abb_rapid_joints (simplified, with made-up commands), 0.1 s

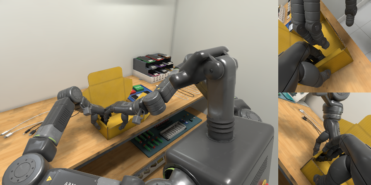R joints 128 17 -100 124 45 -71 96, 478 83 918, 35 17 -92, 83 41 39, 58, tips 15 11 124, 21 83 125, 4 83 125, -13 83 122, -27 86 109. L joints 99 38 -73 84 111 -78 -44, 555 111 860, -1 0 -100, 0 100 0, 3, tips 16 -41 122, 22 -58 125, 4 -59 124, -12 -60 120, -27 -86 110. Torso joints 136. Base. Camera -29 392 1384, 66 -59 -47, -66 -75 3
T_ROB_R: MoveAbsJ [127.8,16.9,-99.6,123.6,45.4,-71.4,95.8], v10, fine, tool0;
T_ROB_R: g_MoveTo 57.7;
T_ROB_R: Set_thumb [15.0,10.6,124.4];
T_ROB_R: Set_index [20.9,83.3,125.1];
T_ROB_R: Set_middle [4.1,83.2,125.0];
T_ROB_R: Set_ring [-12.9,83.4,121.6];
T_ROB_R: Set_little [-27.2,86.1,109.4];
T_ROB_L: MoveAbsJ [99.5,37.8,-72.6,84.4,110.8,-77.8,-44.1], v10, fine, tool0;
T_ROB_L: g_MoveTo 2.8;
T_ROB_L: Set_thumb [16.2,-40.7,122.4];
T_ROB_L: Set_index [21.8,-58.2,124.8];
T_ROB_L: Set_middle [4.3,-58.6,124.4];
T_ROB_L: Set_ring [-11.8,-59.6,120.3];
T_ROB_L: Set_little [-26.7,-85.9,110.1];
Set_torso [135.7];
Set_base [0.0,0.0,0.0];

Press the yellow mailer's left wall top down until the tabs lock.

T_ROB_R: MoveAbsJ [127.0,15.3,-100.0,123.3,43.4,-73.5,98.3], v80, fine, tool0;
T_ROB_R: g_MoveTo 58.0;
T_ROB_R: Set_thumb [15.1,10.3,124.4];
T_ROB_R: Set_index [20.9,83.5,125.1];
T_ROB_R: Set_ring [-12.8,83.6,121.6];
T_ROB_R: Set_little [-28.0,86.2,109.4];
T_ROB_L: MoveAbsJ [99.4,37.6,-72.7,84.2,110.7,-77.8,-44.1], v20, fine, tool0;
T_ROB_L: g_MoveTo 0.0;
T_ROB_L: Set_thumb [20.9,-75.9,101.1];
T_ROB_L: Set_index [19.7,-36.8,114.7];
T_ROB_L: Set_middle [4.5,-46.5,118.6];
T_ROB_L: Set_ring [-11.7,-57.1,119.4];
T_ROB_L: Set_little [-27.8,-88.8,109.1];
